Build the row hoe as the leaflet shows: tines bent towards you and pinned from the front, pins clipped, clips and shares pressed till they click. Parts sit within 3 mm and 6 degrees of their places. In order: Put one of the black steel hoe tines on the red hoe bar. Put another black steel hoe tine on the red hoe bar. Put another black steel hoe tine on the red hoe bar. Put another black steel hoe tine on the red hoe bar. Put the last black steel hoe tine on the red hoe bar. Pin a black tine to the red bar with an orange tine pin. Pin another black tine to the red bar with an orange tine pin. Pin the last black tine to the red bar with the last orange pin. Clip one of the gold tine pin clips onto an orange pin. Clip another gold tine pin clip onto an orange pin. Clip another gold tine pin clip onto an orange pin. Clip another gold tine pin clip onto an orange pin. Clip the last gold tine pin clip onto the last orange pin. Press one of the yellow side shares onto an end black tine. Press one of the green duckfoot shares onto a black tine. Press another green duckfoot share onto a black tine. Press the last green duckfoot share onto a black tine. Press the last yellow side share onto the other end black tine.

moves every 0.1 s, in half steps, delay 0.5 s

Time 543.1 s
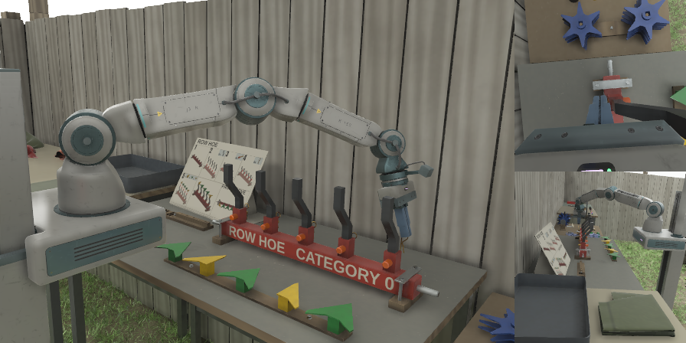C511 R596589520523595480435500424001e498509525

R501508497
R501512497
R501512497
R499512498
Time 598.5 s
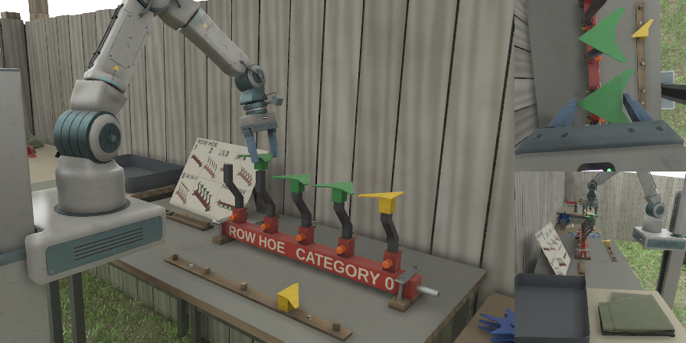C511 R508553573521597485436502423084e432448546

R500508500
R500510500
R499510498
R499510498
R500510500
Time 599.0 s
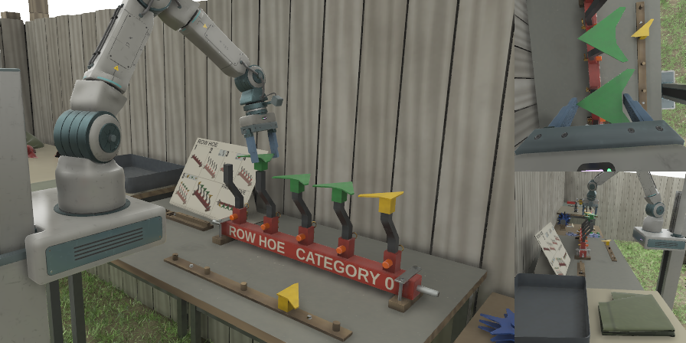C511 R508553573522597485436503423084e432448546

R500510500
R500510500
R500508500
R500508500
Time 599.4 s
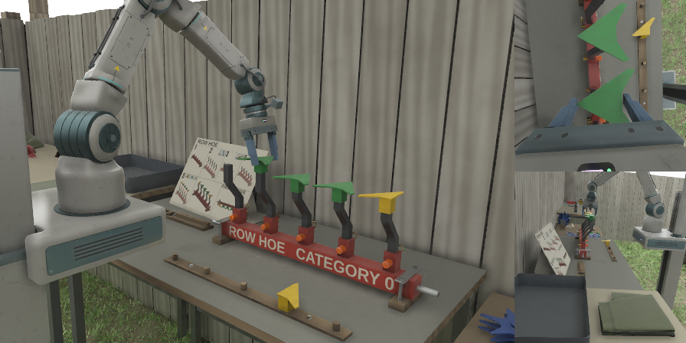C511 R508556573522597485436503423084e433448547

R500510500
R500510500
R498510501
R498510501
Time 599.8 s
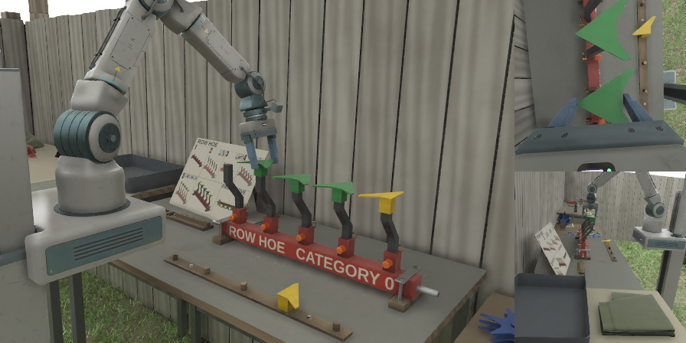C511 R508558573522597485436503423084e433449548

R500510500
R500510500
R499510498
R499510498
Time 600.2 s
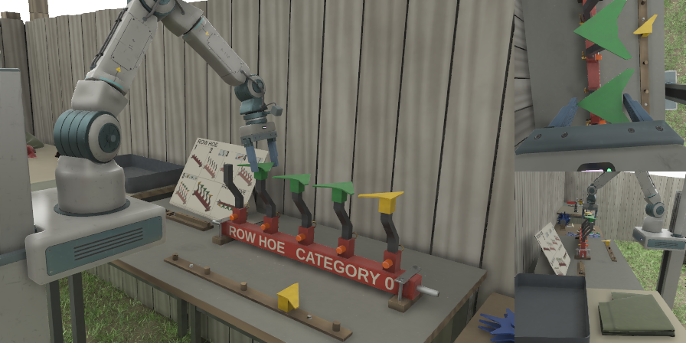C511 R508560573522597485436503423084e434450549

R497510499
R498514501500500500500
R498520501
R501500502
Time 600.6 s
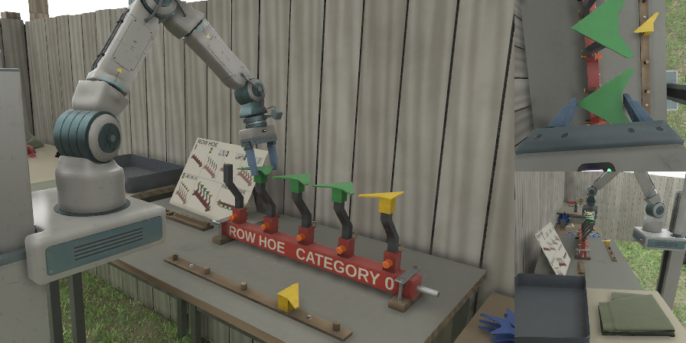C511 R508563573522597485436503423084e435451550

R500500500
hold
hold
hold
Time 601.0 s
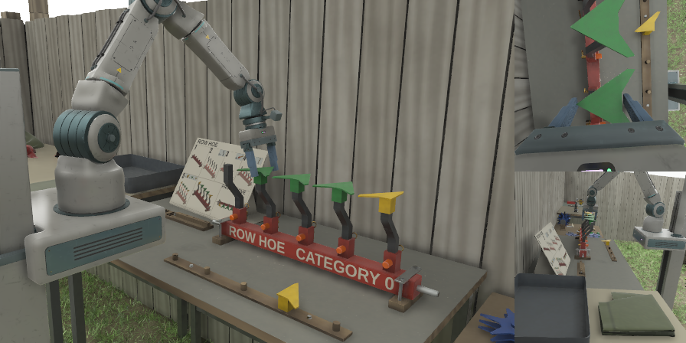C511 R508563573522596486436504423084e435451551

hold
R500498500
R500496500
R500494500
